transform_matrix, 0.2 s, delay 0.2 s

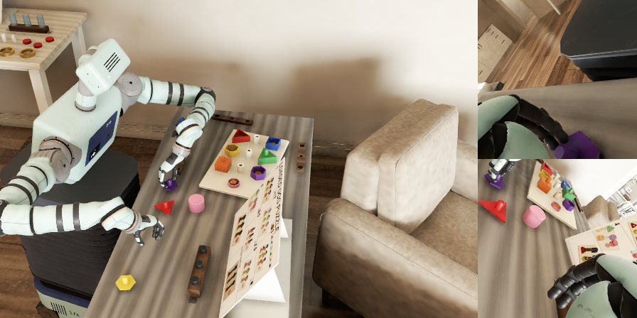R 479 -318 128, 0 1 -100, 50 87 0, 32, tips 13 17 104, 18 61 105, 3 62 105. L 373 39 29, 0 0 -100, 41 91 0, 24, tips 13 -22 104, 18 -57 105, 3 -60 105. Base. Camera 1057 -1238 1260, -25 74 -62, 95 32 1
right matrix: -0.868 0.496 -0.002 0.479 0.496 0.868 0.006 -0.318 0.005 0.004 -1.000 0.128; gripper: 0.032; thumb: 0.013 0.017 0.104; index: 0.018 0.061 0.105; middle: 0.003 0.062 0.105
left matrix: -0.912 0.410 -0.003 0.373 0.410 0.912 0.002 0.039 0.003 0.000 -1.000 0.029; gripper: 0.024; thumb: 0.013 -0.022 0.104; index: 0.018 -0.057 0.105; middle: 0.003 -0.060 0.105
base: 0.000 0.000 0.000

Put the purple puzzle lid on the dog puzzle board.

right matrix: -0.869 0.496 -0.002 0.479 0.496 0.868 0.006 -0.318 0.005 0.004 -1.000 0.128; thumb: 0.013 0.018 0.104; index: 0.018 0.060 0.105; middle: 0.003 0.061 0.105
left matrix: -0.912 0.410 -0.003 0.373 0.410 0.912 0.002 0.040 0.003 0.001 -1.000 0.028; gripper: 0.017; thumb: 0.013 -0.026 0.104; index: 0.018 -0.052 0.105; middle: 0.003 -0.054 0.105
